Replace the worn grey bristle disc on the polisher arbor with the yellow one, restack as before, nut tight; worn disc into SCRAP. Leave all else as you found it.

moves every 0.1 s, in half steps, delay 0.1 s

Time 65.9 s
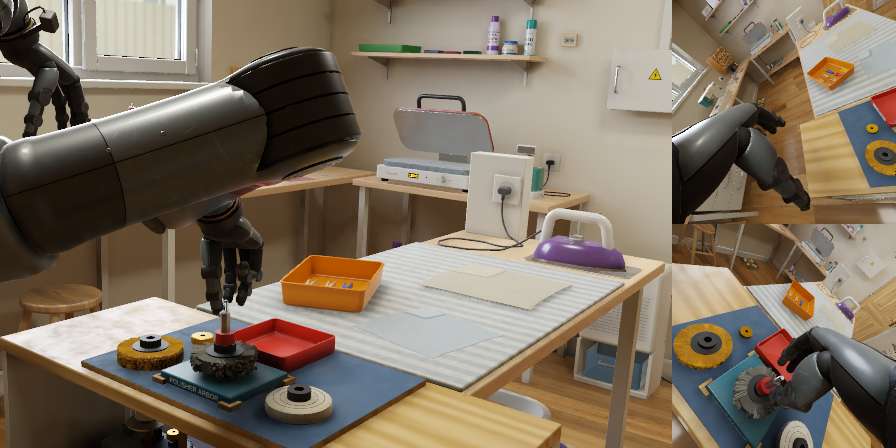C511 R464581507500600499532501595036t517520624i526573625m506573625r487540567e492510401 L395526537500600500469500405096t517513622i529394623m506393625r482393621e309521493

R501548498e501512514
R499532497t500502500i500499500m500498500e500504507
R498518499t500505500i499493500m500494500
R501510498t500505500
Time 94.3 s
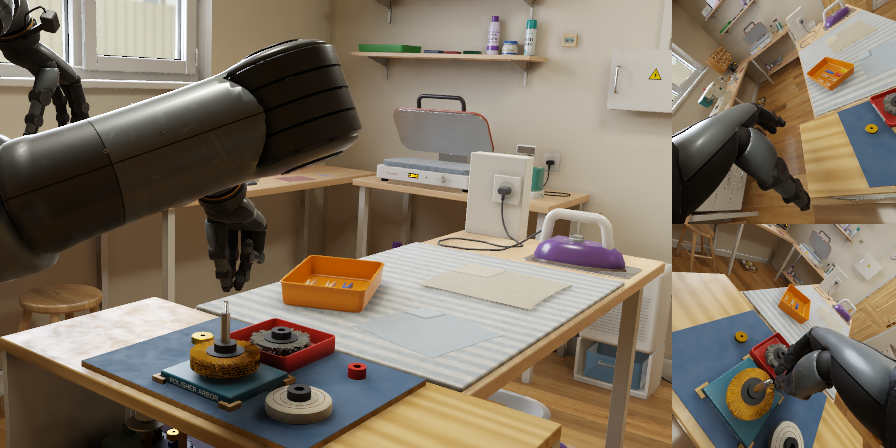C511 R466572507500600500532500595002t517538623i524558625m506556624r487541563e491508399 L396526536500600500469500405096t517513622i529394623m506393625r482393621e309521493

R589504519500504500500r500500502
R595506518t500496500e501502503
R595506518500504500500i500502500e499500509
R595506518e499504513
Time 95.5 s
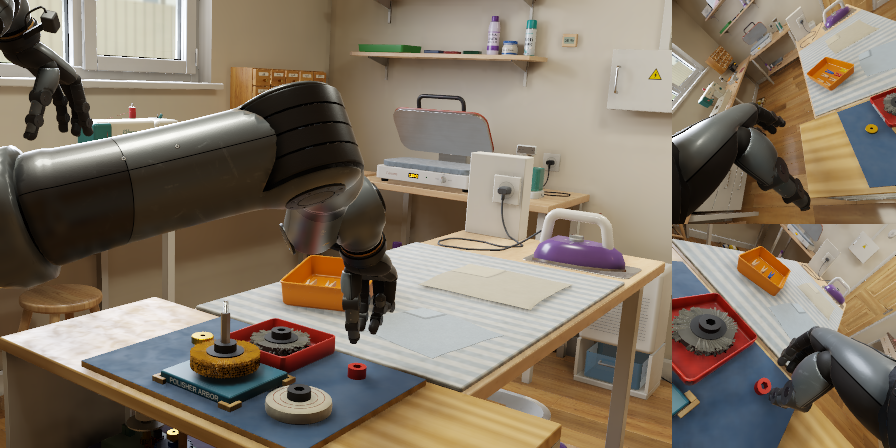C511 R513593516499600499538501593036t517520624i526573625m506573624r487540567e492517408 L396526537500600500469500405096t517513622i529394623m506393625r482393621e309521493

R498526499e501510505
R498512499e501504503
hold
hold
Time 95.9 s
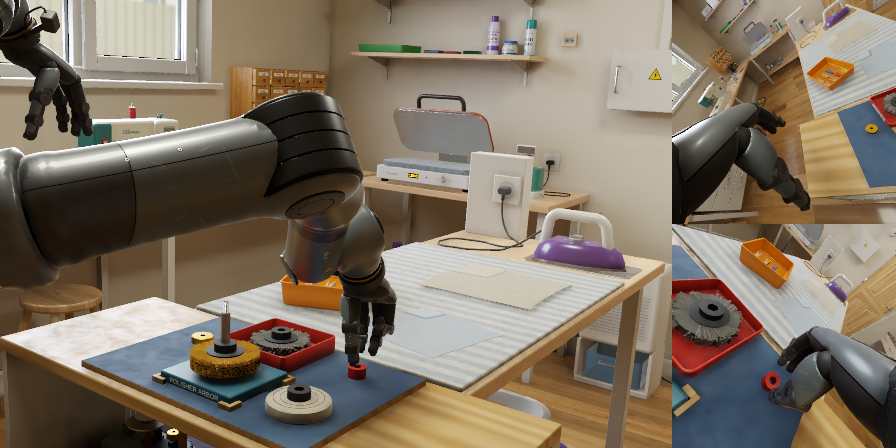C511 R513600516500600500538500593036t517520624i526573625m506573624r487540567e493519410 L396526536500600500469500405096t517513622i529394623m506393625r482393621e309521493

hold
hold
R496504500
R492510502
R492520502
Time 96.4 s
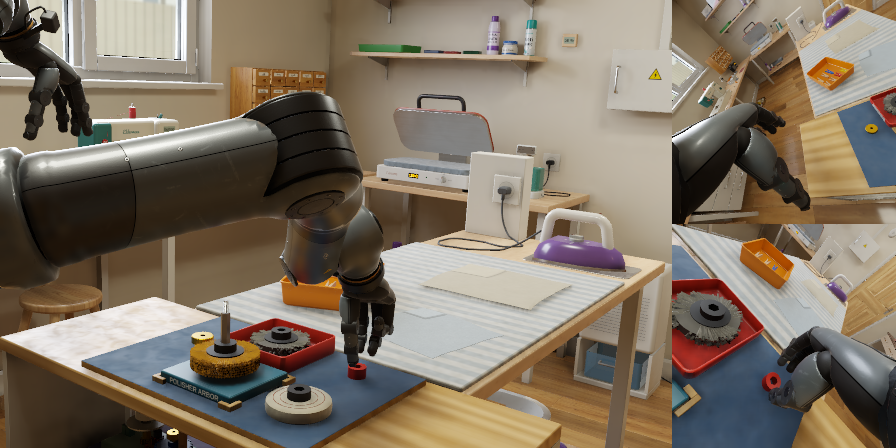C511 R512601516500600500537500593036t517520624i526573625m506573624r487540567e493519410 L396526536500600500469500405096t517513622i529394623m506393625r482393621e309521493

R497526501
R500524500
R500518500t500504500i500497500m500497500
R501510498t500506500i500495500m500492500
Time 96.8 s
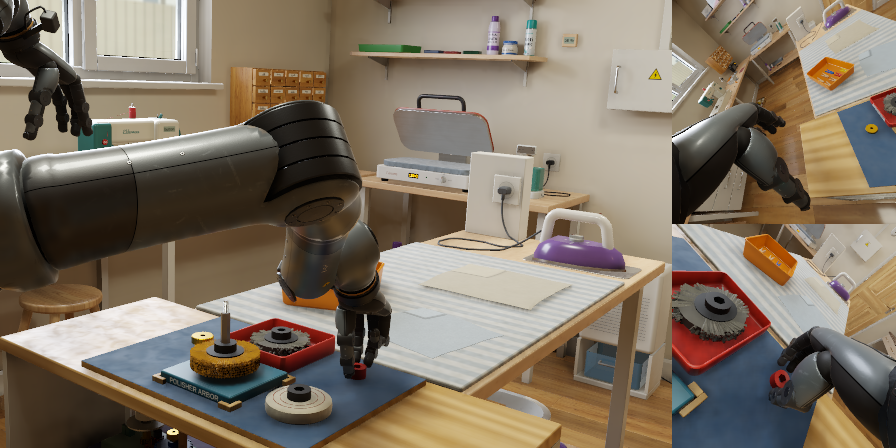C511 R511606517500600500537500593036t517520624i526573625m506573624r487540567e493521412 L396526537500600500469500405096t517513622i529394623m506393625r482393621e309521493

R501506498t500506500m500495500
Rt500505500i500495500m500495500
Rt500505500i500495500m500496500
Rt500502500i500497500m500499500
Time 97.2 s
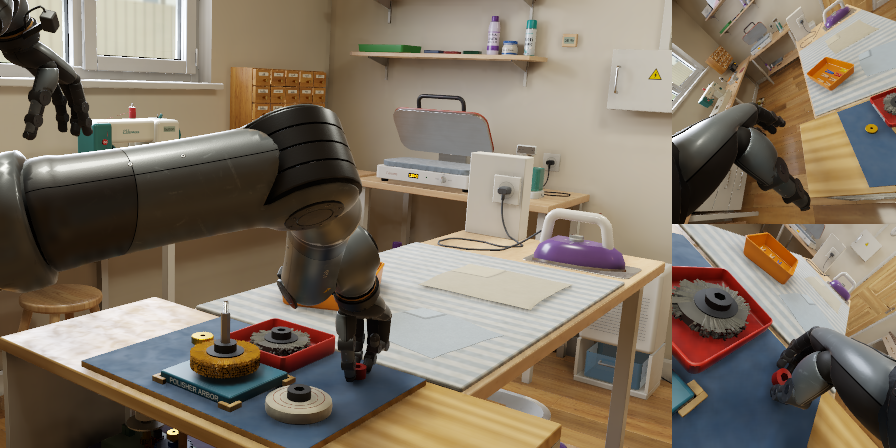C511 R511607516500600500538500593025t517526624i525568625m506567625r487540567e493522412 L396526536500600500469500405096t517513622i529394623m506393625r482393621e309521493

R500504500t500506498i500499499m500498499r500500499
Rt501512497i500497499m500496498r500500497
Rt501516495i500495498m500493497
Ri500494498r500500497
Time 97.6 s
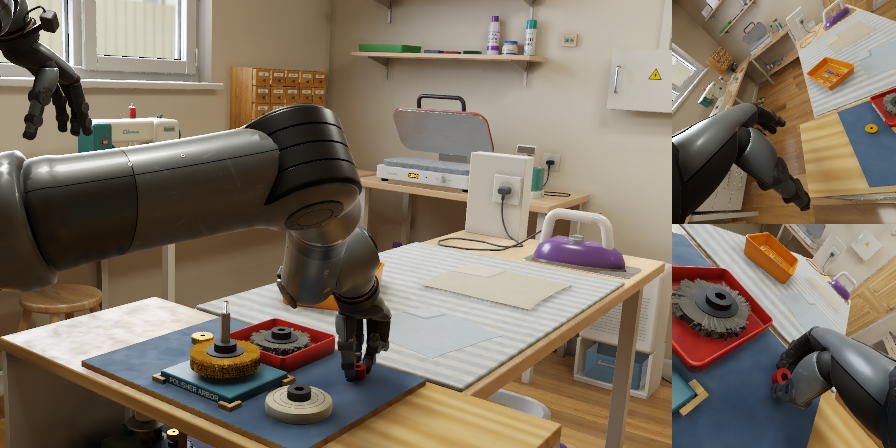C511 R511607516500600500538500593021t517528623i525565624m506566624r487540565e493522412 L396526536500600500469500405096t517513622i529394623m506393625r482393621e309521493

Rt501514496i499493498m500492497r500500497
R500500500r500500497
R500492500r500500497
R500480500t501511497i500494499m500493498r500500497
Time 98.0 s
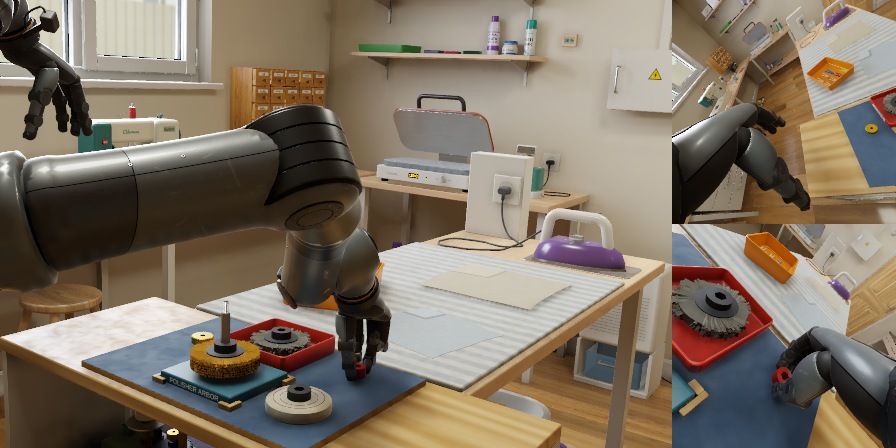C511 R511607516500600500538500593019t517530623i525565624m506565624r487540561e493522412 L396526536500600500469500405096t517513622i529394623m506393625r482393621e309521493

R500456500t501509498i500495499m500495498
R500436500r500501498
R497418501e496468484
R496408500r500501499e494464482
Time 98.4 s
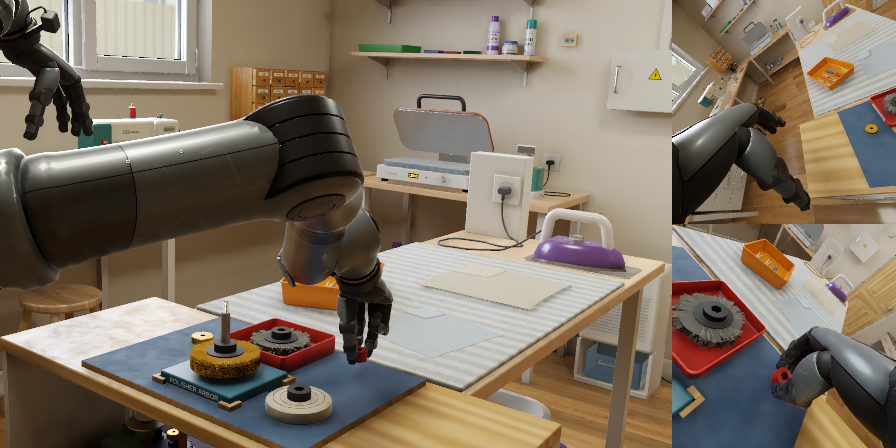C511 R511598517500600500537500593019t517529623i525565624m506565624r487541558e493519409 L396526536500600500469500405096t517513622i529394623m506393625r482393621e309521493

R487404499r500501499
R474410496r500501499
R450428490500498500500r500501499
R428448484500496500500t502511497m500494498
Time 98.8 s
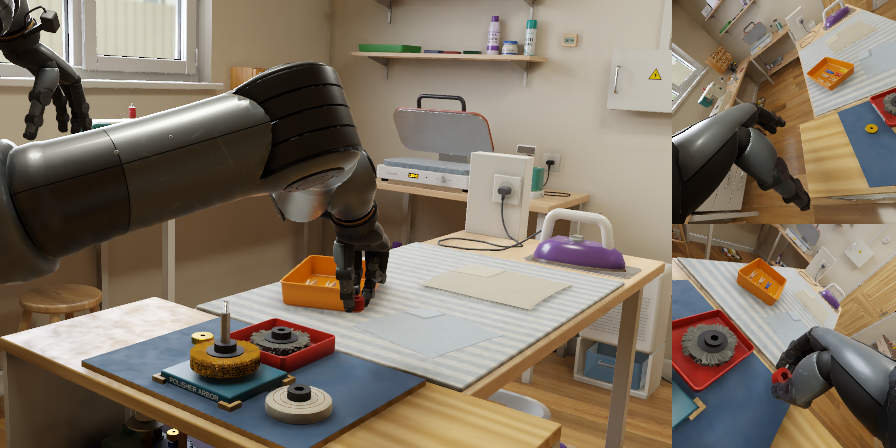C511 R508578516500600500538500593019t516529623i525565624m506565624r487542557e492512404 L396526536500600500469500405096t517513622i529394623m506393625r482393621e309521493

R413472482500496500500t502513497i499494499m500493498
R405490482499494502500t502514496i499493498
R405498482499494502500e496488491
R405500482
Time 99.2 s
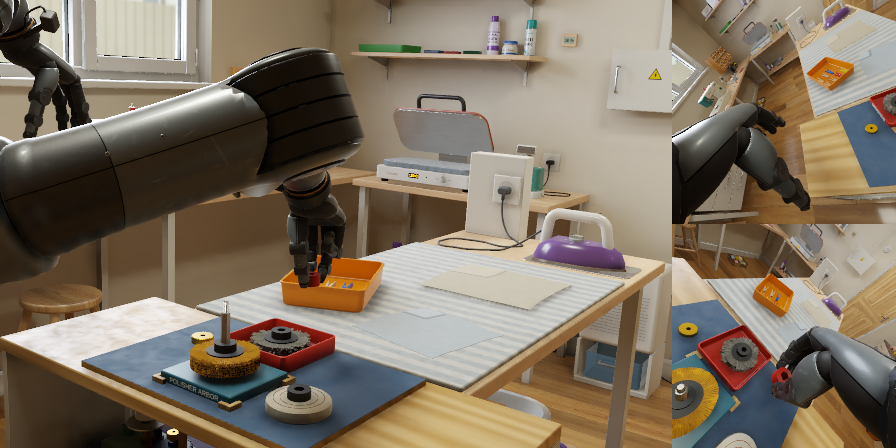C511 R490571512500600500534499594019t517529623i525565624m506565624r486543556e492510399 L396526536500600500469500405096t517513622i529394623m506393625r482393621e309521493

R408502482498496499500m500493497
R416502484500494500500
R433506487499496502500
R452512490499498502500
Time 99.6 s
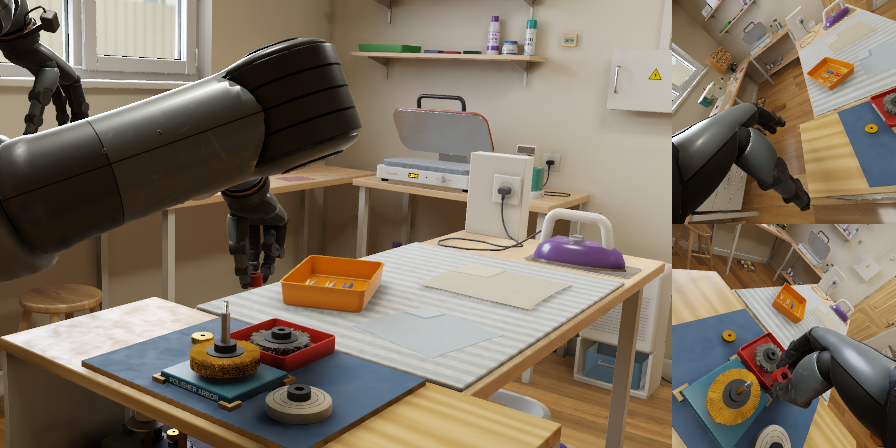C511 R470571508501600501531499595019t517529623i525565624m506565624r486543556e491508399 L396526536500600500469500405096t517513622i529394623m506393625r482393621e310521493

R473516495t501511497i500494498m500494498
R489518498t501509498i500495499m500495499
R498512499
Rm500495498
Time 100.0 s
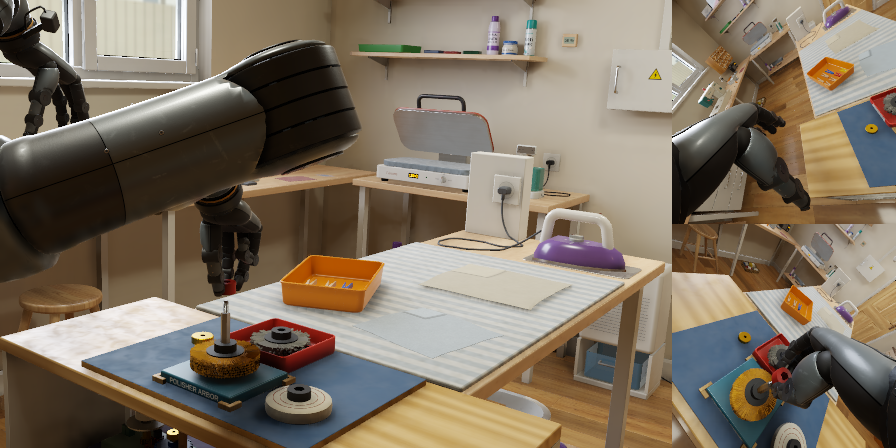C511 R463574507500600500530500595019t517529623i525565624m506565624r486543556e491508400 L396526536500600500469500405096t517513622i529394623m506393625r482393621e309521493

R500500500
hold
hold
R501502498
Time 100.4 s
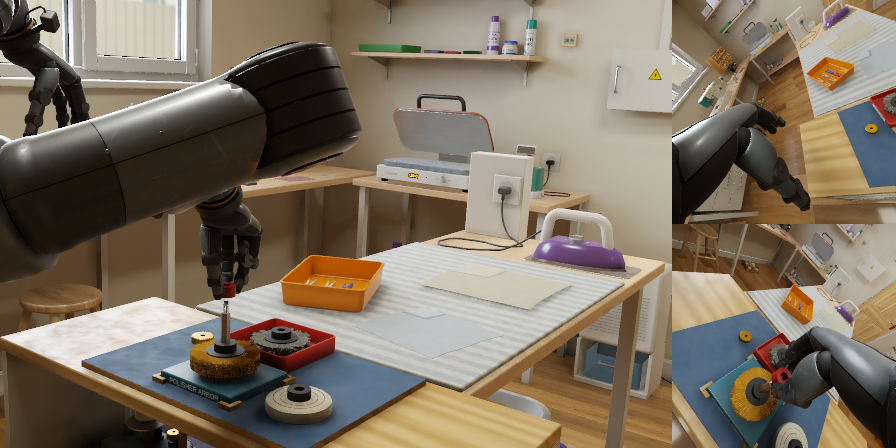C511 R463575507500600500530500595019t517529623i525565624m506565624r486543556e491508400 L396526536500600500469500405096t517513622i529394623m506393625r482393621e309521493

R499506497
R499508497
R501508498
R500510500
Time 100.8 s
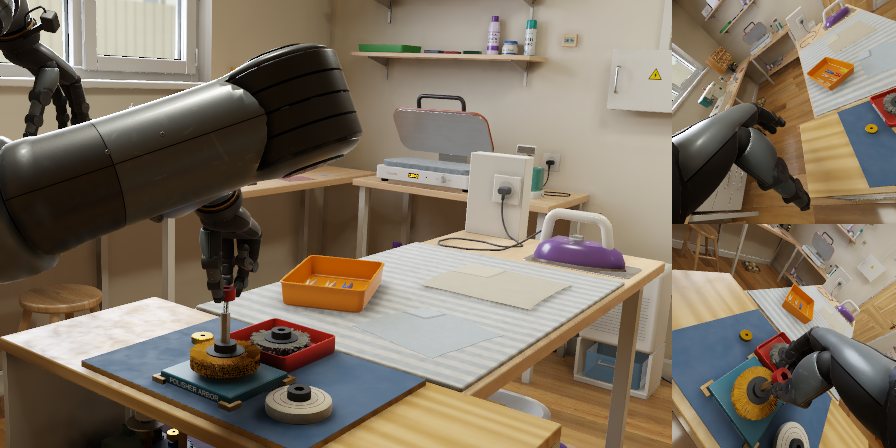C511 R463576506500600500530500595019t517529623i525565624m506565624r486543556e492509400 L396526536500600500469500405096t517513622i529394623m506393625r482393621e309521493

R500510500
R500510500
R500510500
R500510500
